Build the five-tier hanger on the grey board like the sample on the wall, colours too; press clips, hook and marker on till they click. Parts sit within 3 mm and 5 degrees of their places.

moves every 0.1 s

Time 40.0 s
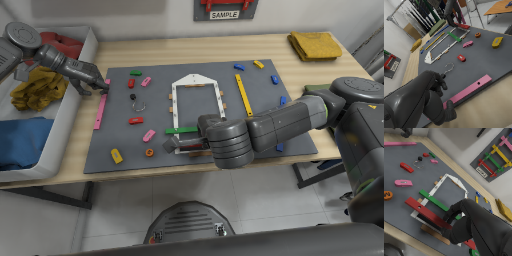C559 R509618305500600500491500600015t516531624i523561625m507560626r490541560l479540555e586575306 L416618351500600500400500492015t517474607i517431608m506456574r490460566l479461559e383568276 E495554

hold
L501498499
hold
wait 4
R502500499 L502499500
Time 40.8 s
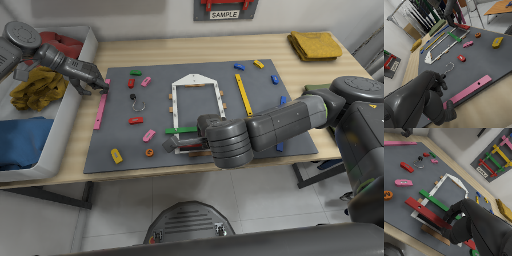C559 R509618305500600500490500600015t516531624i523561625m507560626r490541560l479540555e586575306 L416618350500600500400500492015t517474607i517431608m506456574r490460566l479461559e383567276 E495554

hold
hold
hold
R501502500502500499500 L501498499
R501504500504499498500
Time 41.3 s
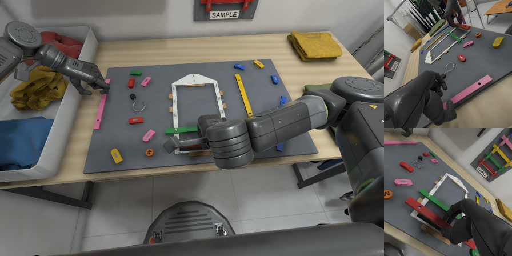C559 R509618305500600500490500600015t516531624i523561625m507560626r490541560l479540555e586575306 L416618351500600500400500492015t517474607i517431608m506456574r490460566l479461559e383568277 E495554

R501505500
R501504499
R501504499
R501503499
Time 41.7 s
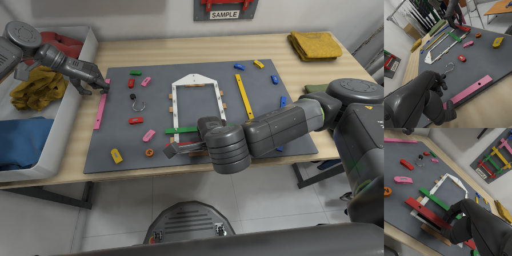C559 R509620305502600503489497599015t516531624i523561625m507560626r490541560l479540555e586577306 L416618351500600500400500492015t517474607i517431608m506456574r490460566l479461559e383567276 E495554

R501502500
hold
hold
R501499499
